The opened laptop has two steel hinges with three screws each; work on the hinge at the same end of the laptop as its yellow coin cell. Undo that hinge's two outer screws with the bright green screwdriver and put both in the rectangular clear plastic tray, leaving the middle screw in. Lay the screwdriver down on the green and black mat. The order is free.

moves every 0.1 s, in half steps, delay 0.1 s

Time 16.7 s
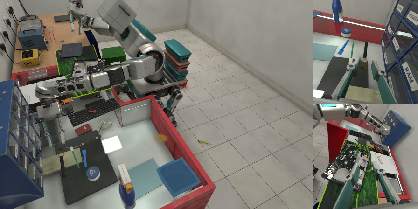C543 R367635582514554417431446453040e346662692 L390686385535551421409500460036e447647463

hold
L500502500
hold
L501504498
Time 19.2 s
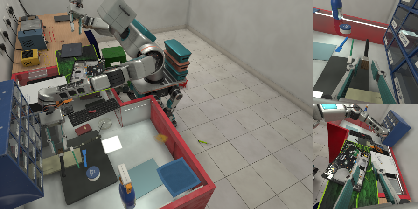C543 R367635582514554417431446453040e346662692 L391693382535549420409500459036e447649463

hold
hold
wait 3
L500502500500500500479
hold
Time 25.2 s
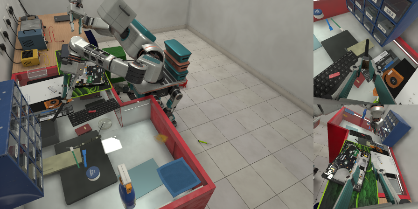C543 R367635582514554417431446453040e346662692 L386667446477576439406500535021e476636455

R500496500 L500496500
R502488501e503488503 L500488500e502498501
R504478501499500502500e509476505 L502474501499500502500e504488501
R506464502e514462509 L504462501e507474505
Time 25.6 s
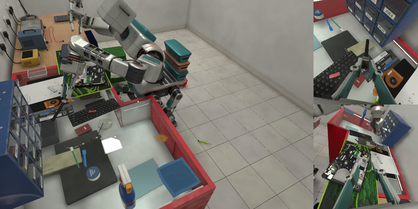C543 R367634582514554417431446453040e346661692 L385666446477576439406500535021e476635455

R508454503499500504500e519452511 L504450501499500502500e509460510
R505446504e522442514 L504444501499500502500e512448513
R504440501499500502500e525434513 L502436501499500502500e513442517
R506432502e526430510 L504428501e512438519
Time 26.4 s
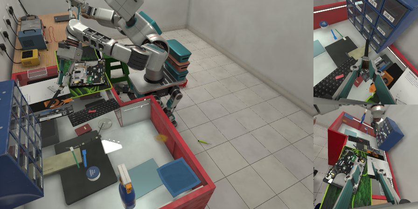C543 R369614582513553416432443453040e354641695 L387644447475575438406498535021e480618460

R502442501e534434512 L502442501e511438523
R502444501e534434512 L502444501e511438523
R499448502e534438512 L500448500e511442523
R497448501e534438512 L500448500e510442525
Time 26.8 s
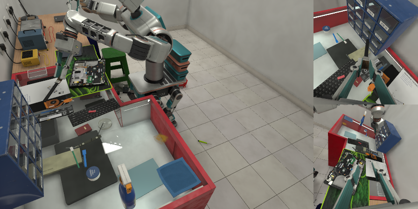C543 R369604583513553416433443453040e359630697 L387634447475574438406498535021e482607464

R498446499e533436510 L500446500e508440524
R498448499e531436509 L500448500e508442524
R498452499e530442506 L500454500e506448524
R496452499e528442506 L498454499e504448523
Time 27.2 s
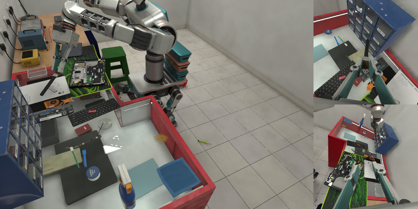C543 R369595583513553416432443453040e365619699 L387625447475574438406498535021e483597468

R498454499e526444505 L498456499e504450523
R500454500e524446504 L500454500500500500500e503450522
R498458499e522450504 L499458502e501454520
R494462498e521452501 L496464499501500498500e502456518
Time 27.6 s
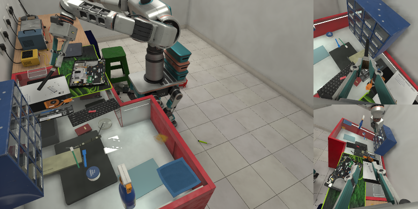C543 R369586583513553416432443453040e370607700 L387616447475574438406498535021e484586473

R496458499501500498500e521448501 L498462499e501454520
R498458499e521448501 L498458499e502454518
R498452499e521442501 L498454499e502450518
R495452496e519440500 L498454499501502498500e500448517
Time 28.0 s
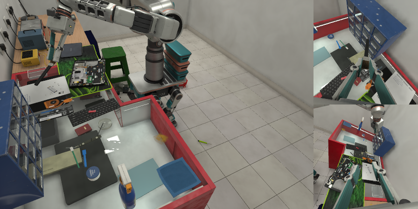C543 R368580582514553417432444453040e373600700 L387610447476575438406499535021e484580475

R494454498501502498500e517442500 L498456499e500448517
R496458499e515448501 L498458499e499452515
R496460499e513450500 L498462499e500454513
R496462499e511454500 L496464499500500500500e498458510
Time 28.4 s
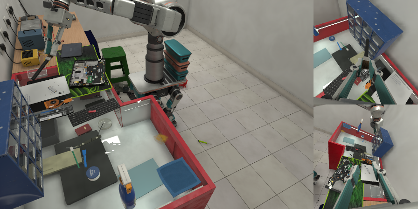C543 R368572582514553417431445453040e376591700 L386603446476575439406499535021e484572478

R498460499e509452499 L498462499e498456510
R498460499501500498500e509454499 L498460499e497456509
R496462499e507454498 L498462499e497458508
R496466499e504458499 L498466499501500498500e498460506
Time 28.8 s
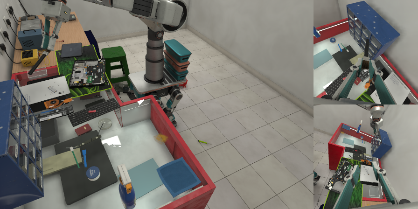C543 R367565582514553417431445453040e378583700 L386596446477575439406500535021e484564480

R498472499e505460504 L498472499e499460502
R498478499 L500480500e499466502
Le500482500
L500498500
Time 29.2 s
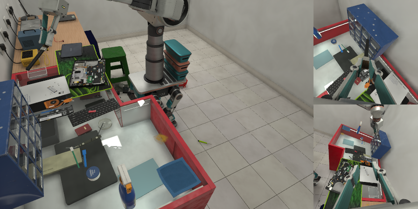C543 R367560582514554417431445453040e379576700 L386592446477576439406500535021e483557481

hold
hold
hold
hold
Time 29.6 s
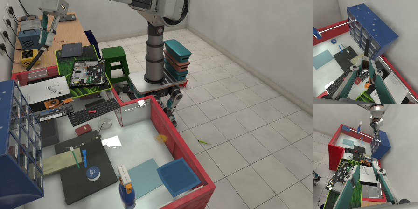C543 R367560582514554417431445453040e379576700 L386592446477576439406500535021e483557481

hold
L500500500
L501506504502502501500
L501516509502506501500
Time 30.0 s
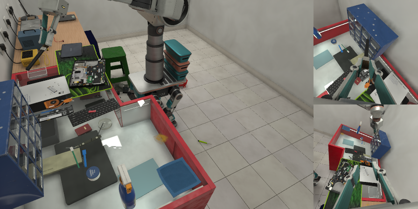C543 R367560582514554417431445453040e379575700 L386592446477576439407500535021e484557481

L500530513503512503500
L500542519503518503500
L503554527505524504500
L505566538507530505500
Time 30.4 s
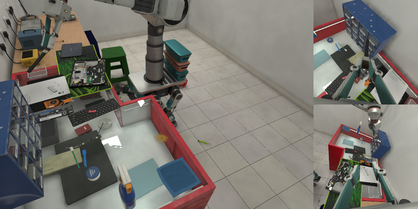C543 R367560582514554417431445453040e379575700 L385597449472576442409498542021e486559478

L510578548509538505500
L514590560511546504500
L523602577515556505500
L535612598518568504500
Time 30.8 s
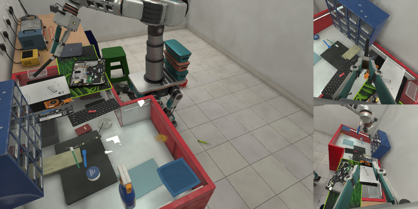C543 R367560582514554417431445453040e379575700 L387611457458578454421494561021e495568471

L551614618522578504500e606592460
L568608635525586503500e611586470
L582594643526586499500e607576479
L589574641525584496500e591554488
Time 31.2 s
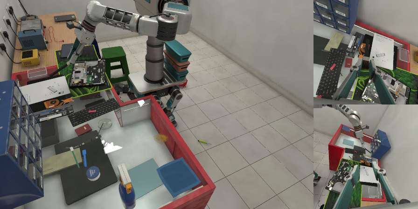C543 R367560582514554417431445453040e379575700 L396630477443581486456484588021e512583464

L592554635524576494500e574540495
L590538626522570493500
L591526618520562492500
L592516610517558489500
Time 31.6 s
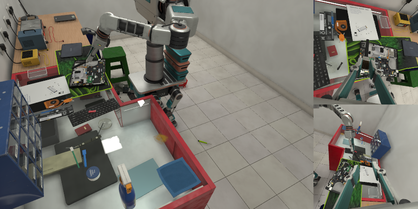C543 R367560582514554417431445453040e379575700 L412639500447582521496473596021e526591462

L592508604515552488500
L587500595513546488500
L575498580512536490500
L555494558509526493500
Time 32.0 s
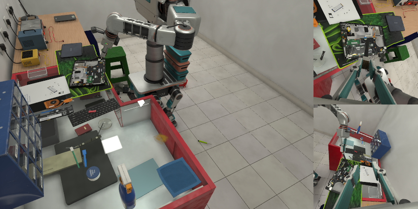C543 R367560582514554417431445453040e379575701 L429641519462582543524464590021e533592462

L533496533
hold
L503500503501502498500
hold
